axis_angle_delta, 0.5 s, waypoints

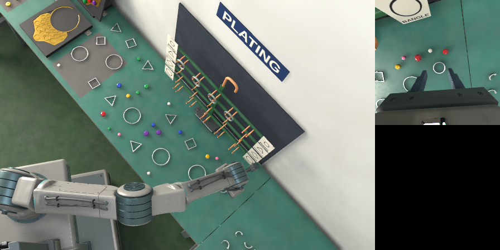R -12 -672 57, 3 -5 -100, -94 -35 -1, 52. Base. Camera -181 -359 1485, 28 -15 -95, -21 -97 9

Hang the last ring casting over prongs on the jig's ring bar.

position: -0.5 -0.1 -4.4; rotation: 0.85 0.50 -0.16 3.1
base: 0.0 0.0 0.0
